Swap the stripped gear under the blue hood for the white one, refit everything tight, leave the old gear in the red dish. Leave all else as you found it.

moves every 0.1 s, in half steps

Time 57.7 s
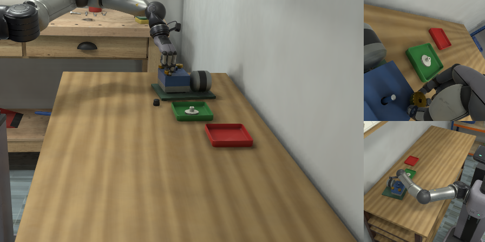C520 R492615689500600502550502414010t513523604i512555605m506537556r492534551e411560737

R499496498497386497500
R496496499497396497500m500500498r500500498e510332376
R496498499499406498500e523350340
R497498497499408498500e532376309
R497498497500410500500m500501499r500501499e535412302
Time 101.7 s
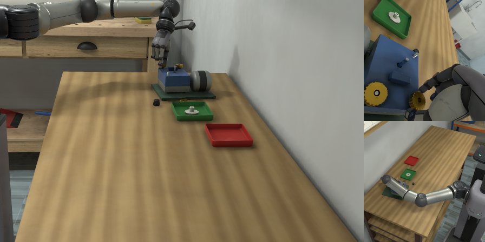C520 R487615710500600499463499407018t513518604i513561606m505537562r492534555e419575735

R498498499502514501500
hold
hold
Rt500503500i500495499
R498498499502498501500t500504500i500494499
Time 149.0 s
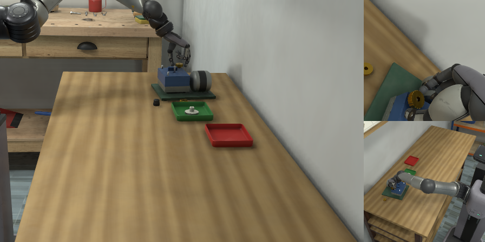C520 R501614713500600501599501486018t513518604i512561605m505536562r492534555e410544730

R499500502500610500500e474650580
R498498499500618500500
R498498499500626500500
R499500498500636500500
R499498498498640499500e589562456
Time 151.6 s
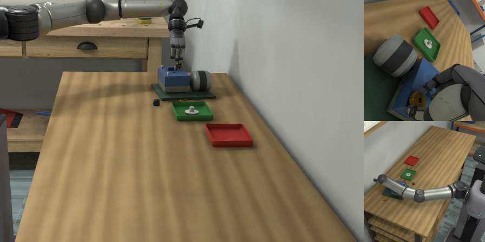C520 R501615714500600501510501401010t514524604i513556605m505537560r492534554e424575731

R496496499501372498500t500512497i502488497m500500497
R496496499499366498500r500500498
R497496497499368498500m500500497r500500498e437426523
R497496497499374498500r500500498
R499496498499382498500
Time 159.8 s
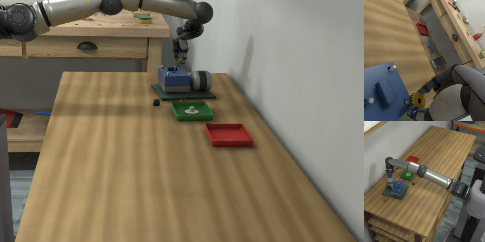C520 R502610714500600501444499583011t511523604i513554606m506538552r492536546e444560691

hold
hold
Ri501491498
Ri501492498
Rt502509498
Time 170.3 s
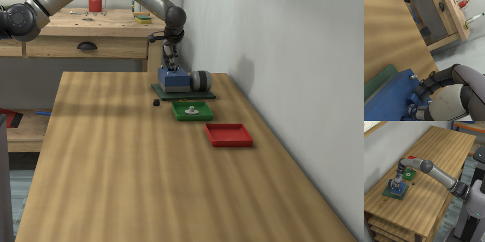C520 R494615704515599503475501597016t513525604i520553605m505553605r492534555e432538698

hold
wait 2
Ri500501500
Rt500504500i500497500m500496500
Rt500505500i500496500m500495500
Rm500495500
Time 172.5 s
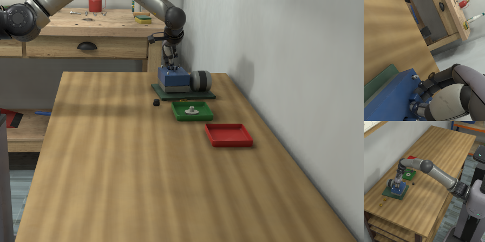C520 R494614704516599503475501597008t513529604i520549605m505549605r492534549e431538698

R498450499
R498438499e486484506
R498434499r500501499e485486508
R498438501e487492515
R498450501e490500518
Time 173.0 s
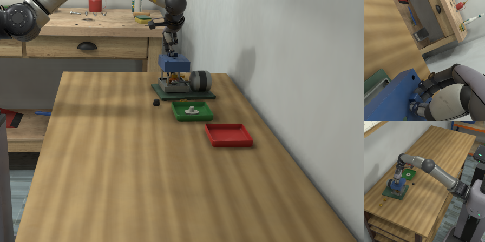C520 R494602704516599503475501597008t513529604i520549605m505549605r492536547e428535700

R498468501
hold
hold
hold
R488490528
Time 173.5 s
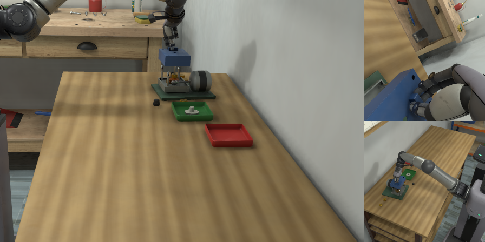C520 R494598705516599503475501597008t513529604i520549605m505549605r492536547e427535702

R474484559
R460484597e456484549
R450490619501498498500e447486559
R447502626e446494561
R449512622500496500500e452500555
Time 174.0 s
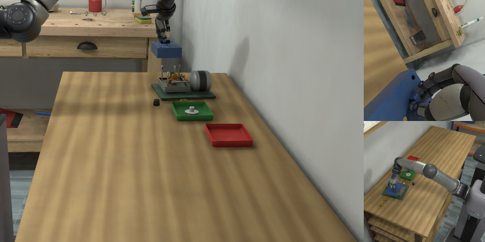C520 R486597727516599503474501597008t513529604i520549605m505549605r492536547e418532712

R455526608e463506547
R462540593502498501500e473512540
R472554567e489518530
R480564544e499522523
R489568522e512524514
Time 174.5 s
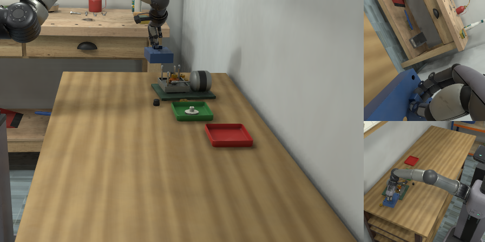C520 R479608744516599503473501596008t513529604i520549605m505549605r492536547e413535720

R494572507e518526510
R496572501
R496570499
R498558499
R499546498
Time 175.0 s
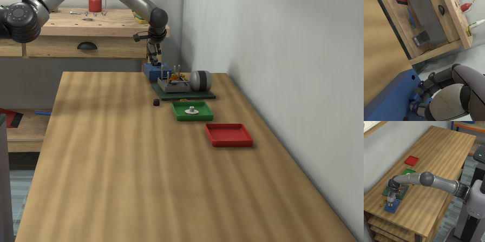C520 R479623744516599504473501596008t513529604i520549605m505549605r492536547e418540721

R499526498
hold
Rt500512496
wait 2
Rt500506498i500497499m500496498
Rt501500500i500499500m500499500
Rt500499500i500502500m500502500
Rt500498500i500503500m500503500
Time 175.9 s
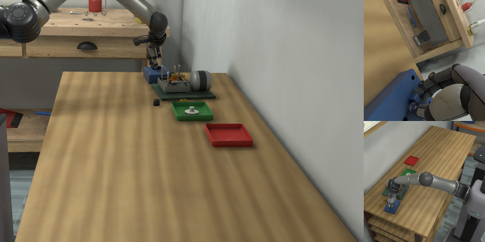C520 R479625744516599504473501596011t513527605i520550605m505550606r492536547e419541721

Rt500498500i500503500m500503500
hold
Ri500502500
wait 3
R498494499
R498486501
R498470501m500501500r500499502
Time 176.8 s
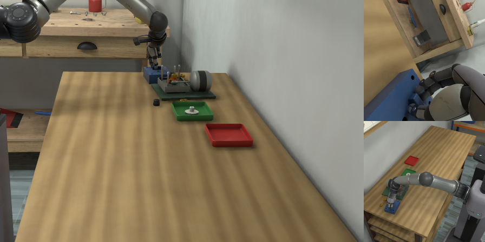C520 R479625744516599504473501596015t513526604i520553605m505553606r492536547e419541721

R498448499r500499504e483484501
R498438499r500498505
R498442499r500499505
R498458499r500499505
hold
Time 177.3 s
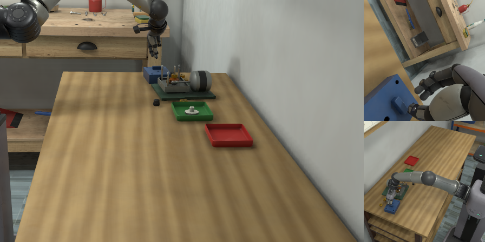C520 R479614744516599504473501596015t513526604i520553605m505554606r492534553e415537721

hold
hold
hold
Rt500498500i500502501m500500499
Rt500491502i500511503m500493494
Rt500479502i498523502m499484480
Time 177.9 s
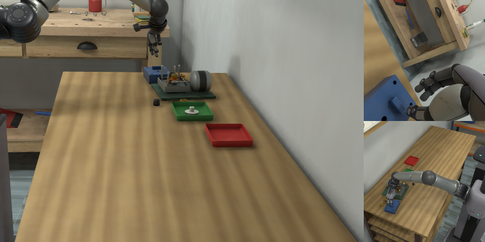C520 R479613744516599504473501596022t512521606i520560607m505549602r492533555e415537721

Rt500470500i495529499m500485469
Rt500473497i495524496m500492468
Ri495514496m501498477
Rt500492498i497506498m501500489
Rm500500495
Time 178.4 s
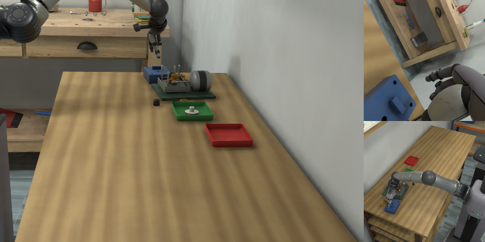C520 R479613744516599504473501596060t512490603i513589604m505537564r492533555e415537721

hold
hold
R502492492499506502500t500508501i499492502
R506488481500514506500t500511501i499488501
R514486469501524511500t500515501i500489501
R516488461500530513500t500512500i500489500
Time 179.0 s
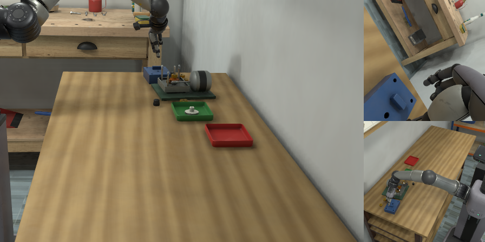C520 R480612742513599503480500598045t513501605i512578605m505537562r492533555e415536720

R519490458502532513500t500512500i500488500
R520492456502534515500t500512500i500488500e516504490
R520494454502534515500t500512500i500489500
R520496454502534515500t500509500i500492500
R520496454502534515500t500507500
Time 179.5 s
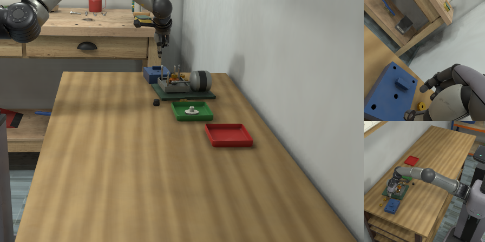C520 R484610732502600502505498600019t513518605i512562605m505537562r492533555e419536717

R520494454502536515500t500503500i500495500
R520494456504536514500t500501499
R520494456504534514500t500506498i501491498m500500499r500501499
R520496456504534514500t500501500i500499500m500500501r500500501
R520496454504534514500m500500501r500500501
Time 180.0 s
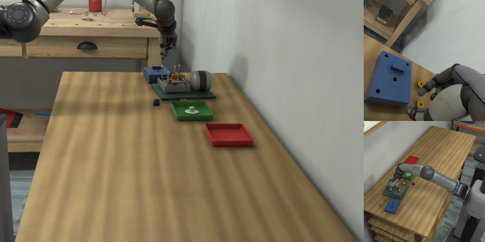C520 R489610722492599506532497595009t513524604i513554605m505537562r492534555e422536713

R520494454504534514500m500500501e519508487
R518494453504534514500e519510487
R518494453506534514500
R520496456506534514500
R520496456506534514500
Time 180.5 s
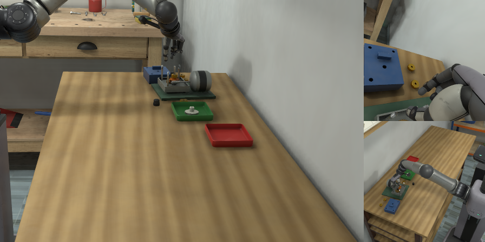C520 R493609712483598514556498583013t512522605i513557606m505537563r492534556e426538709

R517496459505532512500
R512496466503526509500
R507496477504518507500
R504498487
hold
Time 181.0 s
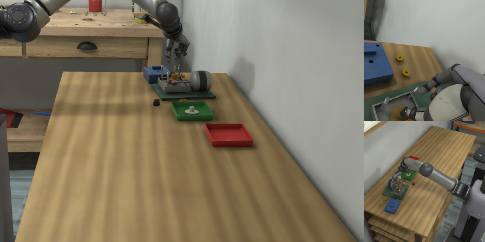C520 R496608705479596520570500572013t512522605i513557606m505537563r492534556e428538706

hold
hold
R498516501
R498534501
R498550501
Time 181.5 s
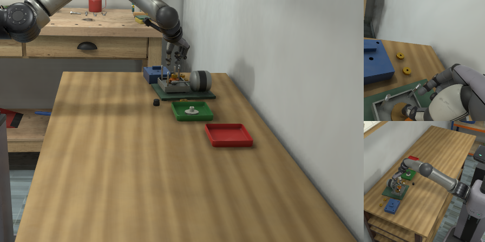C520 R496612705479596521570500572013t513522605i513557606m505537563r492534556e429539705

R498552499e516522501
R498544499
R498534499
R498520501
hold
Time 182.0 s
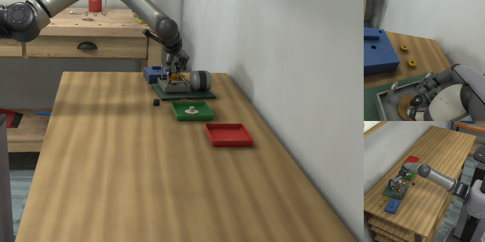C520 R496620705479596520570500572013t513522605i513557606m505537563r492534556e432543705

hold
hold
Rt500505500i500495500
Rt500506500i500494500
Ri500494500
Rt500505500i501494500
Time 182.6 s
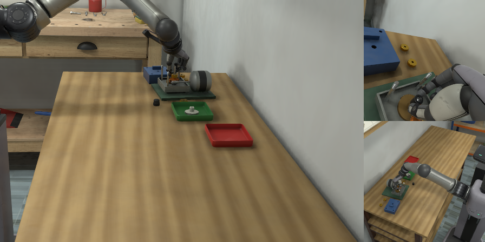C520 R496620705479596520570500572005t513527605i513552606m505537563r492534556e432543705

Rt500505500i501494500
Rt500502499i500497499
Rt501506498i501493497m500500499r500500499
Rt501510496i502489495m500500497r500500497
hold
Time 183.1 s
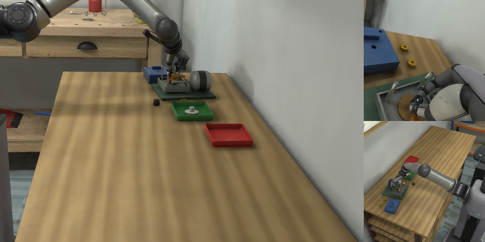C520 R496620705479596520570500572002t513528604i514549605m505537561r492534554e432543705

Rt501510497i501490497m500500497
Rm500500497r500500498
Rr500500498
hold
Rm500500497r500500498
R498496499
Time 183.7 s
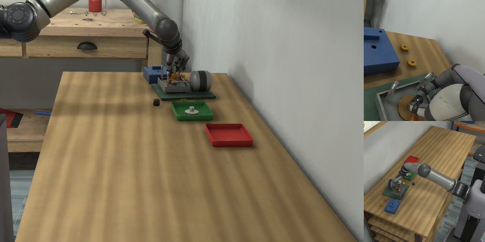C520 R496620705479596520570500572002t512528604i513549606m505537557r492534551e432543705

R498490499r500500498
R498480499t502510497m500500498r500500498
R498460499
R498446501
R498440501m500501498r500501499
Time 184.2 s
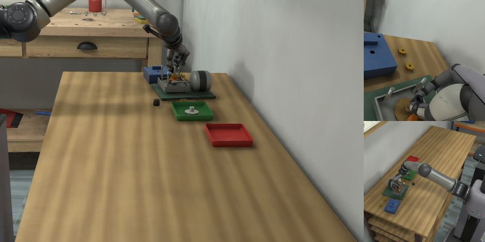C520 R496615705479596520570500572002t513528604i513549606m505537554r492534548e430541705

R496448501
R498466501
R498482499
Rr499501499
hold
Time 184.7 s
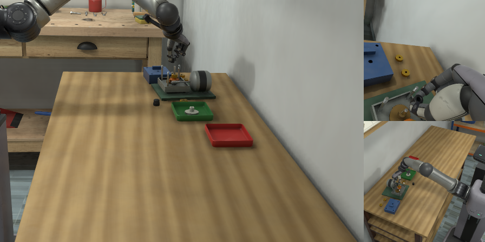C520 R496608705479596520570500572003t513528604i513549606m505538552r492535547e428538706

hold
R513486483500510500500
R530476461500522500500t501509498i502491497r500501500
R556474431501538498500e523518478
R571484411501548498500t501508498
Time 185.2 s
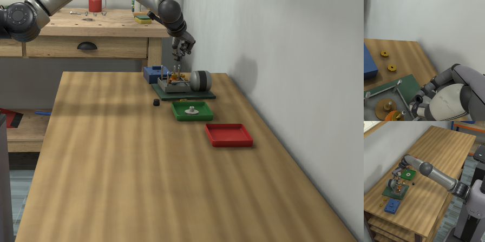C520 R502605697483596523580500561003t513528605i514549606m505538552r491536547e430539704

R580498401499552498500i501492497
R577512404498552499500
R567530418499546498500
R554546433501538498500
R537560455501526498500m500499501
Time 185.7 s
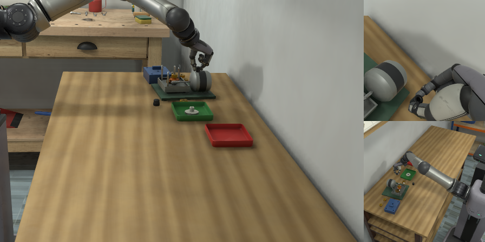C520 R517610679492596528595500530003t513528605i514549605m505538552r491537547e438547695

R521568471
R510570488499506498500
R501570496
R499568502
R498566501500502500500
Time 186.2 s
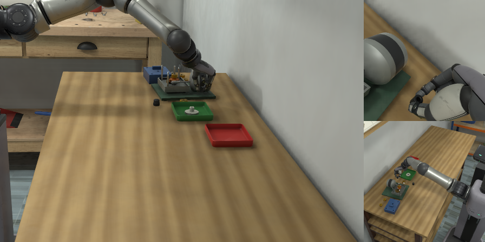C520 R520626676494596528597499526003t513528605i514549605m505537553r491537547e442554691

R498556501
R498544501
R498526501
hold
hold
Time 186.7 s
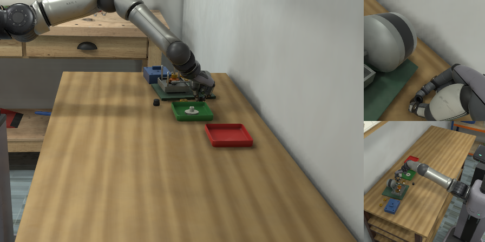C520 R520633676494596528597499525003t513528605i514549605m505537553r491537547e444558689

hold
Rt501506498i500494498
Rt500502499i500498499
Rt500499500i500501500
Rt500498500i500502500
Rt500497500i500503500
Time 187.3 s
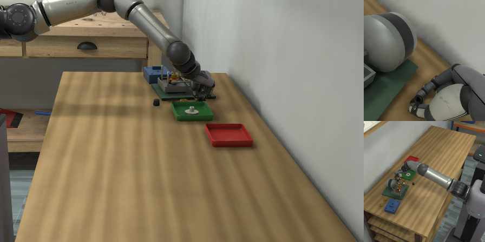C520 R520633676493596528597499525005t513527605i513551605m505537553r491537547e444558689

Rt500496500i500504500
Rt500492500i500508500m500500502r500499504
Rm500499506r501497505
Rr501498505
Ri499502500m500500505r500499504
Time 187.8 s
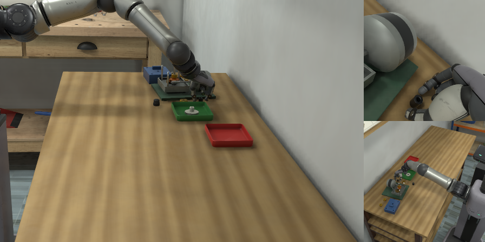C520 R520633676493596528597499525017t512519605i513559605m505536558r492534551e444558689

Rm500500504r500500504
Rm500500502
Rm500500502
hold
R498494499
R498474501
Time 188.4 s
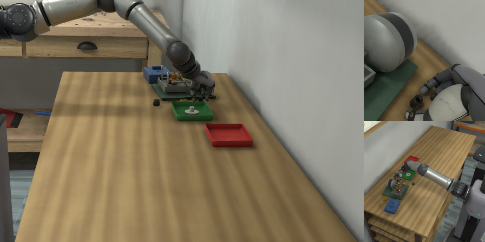C520 R520633676493596528597499525018t512518605i512560605m505536562r492534555e444558689

R495448503500498500500
R483422514500496500500e481464528
R468412530500494500500
R445416552500490500500
R426428572500484500500
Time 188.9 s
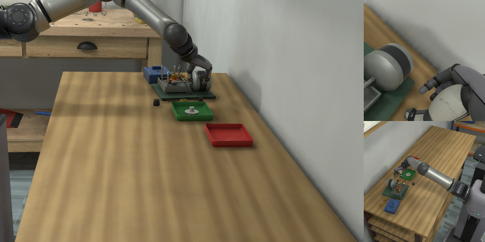C520 R515619680493596528596499528018t512518605i512560605m505536562r492534555e439549696

R413442582499482502500
R412454584499480502500
R425466569499484502500
R445476552499488502500e458474535
R468486530
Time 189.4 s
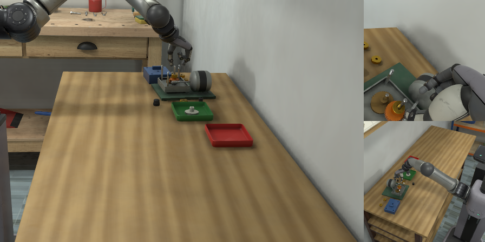C520 R499609697489596526592499540018t512518605i512560605m505536562r492534555e425536707

hold
R495498503502498501500
hold
hold
R498526501
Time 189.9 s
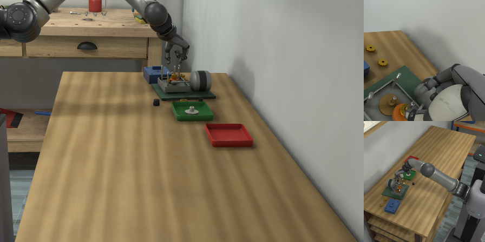C520 R497608698488596527591500541018t512518605i512560605m505536562r492534555e424535708

R498552501
R498564501
R500556500
R498534499
hold
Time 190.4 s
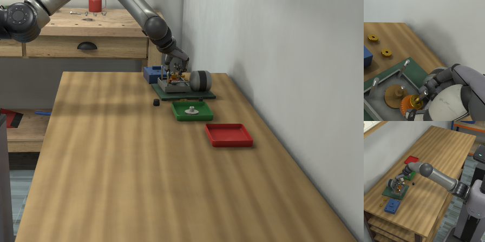C520 R497619698488596527591500541018t512518605i512560605m505536562r492534555e428539706

hold
hold
Rt500505500i500496500
Rt500506500i500495500
Ri500495500
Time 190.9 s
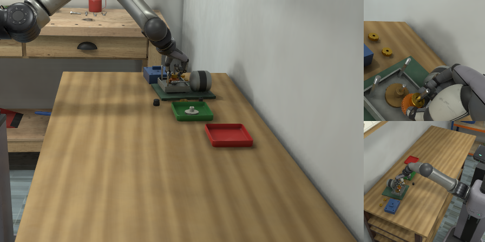C520 R497620698488596527591500541012t513522605i513557605m505536562r492534555e428539706

Rt500505500i500494500
Rt500504500i500494500
Rt500501500i500498500
Rt500505498i501495498
Rt501509497i502491497m500500498r500500498
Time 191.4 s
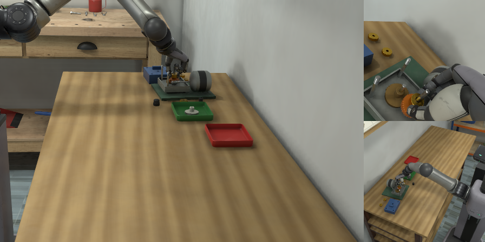C520 R497620698488596527591500541008t512524605i513554605m505536562r492534555e428539706

Rt501511497i502490497m500500497
Ri501490497r500500497
Rm500500497
Rm500500497r500500498
Rr500500498
Rm500500497r500500498
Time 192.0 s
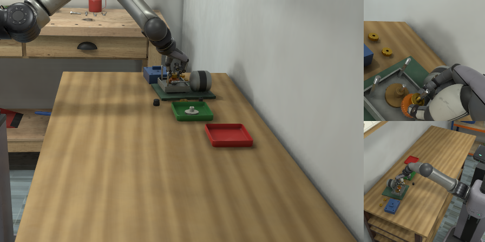C520 R497620698488596527591500541008t513525604i513553605m505537557r492534551e428539706

R498496499
R498490499m500500498r500500498
R498480499m500500498
R498462501
R498446501m500501498r500501498
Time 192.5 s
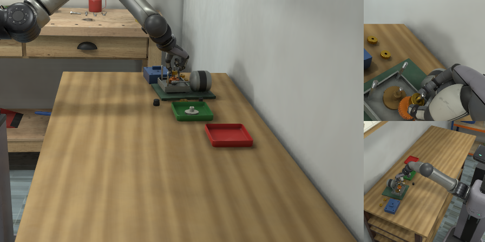C520 R497616698488596527591500541008t513525604i513553605m506537554r492534549e427538706

R498442501e482488511
R498446499
R498466501
Rr500501499
hold
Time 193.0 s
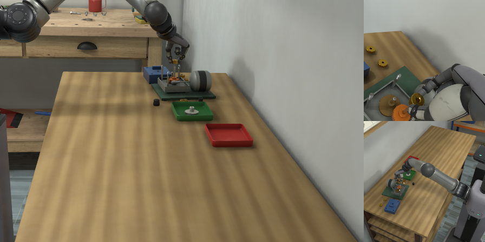C520 R497608698488596527591500541008t513525604i513553605m506538553r492536547e424535708

hold
R474488484500502500500
R446482465500504500500
R414482445498508499500t501508498i501491498
R397496433499510498500i501492498e461468503
R399518434499510498500e475478499
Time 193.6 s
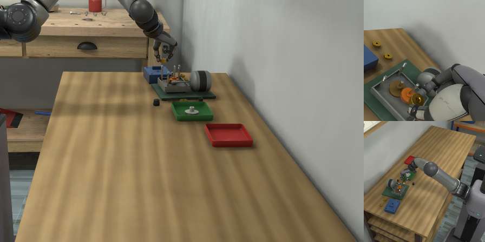C520 R485605690490596526593499538008t513525604i513553606m506538553r492536546e418530709

R413540442500508500500e496490493
R439560461499506502500e517504486
R461572476r500500501e530516482
R480576490e539522482
R491574495
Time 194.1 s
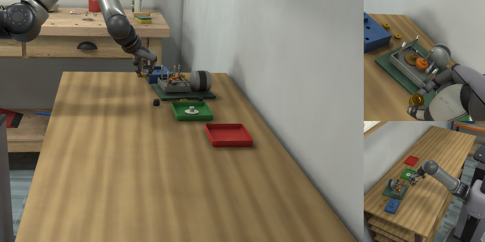C520 R472618682491596527594499534008t513525604i513554606m506538553r492536547e421530706

R496572499
R498570501
R498560501
R498546501
R498528501
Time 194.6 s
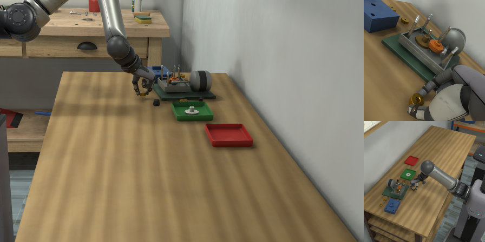C520 R472633682491596527594499534008t513525604i513554606m506538553r492536547e429536702

hold
hold
hold
Rt501504499i501496499
Rt500499500i500499500
Rt500498500i500501500
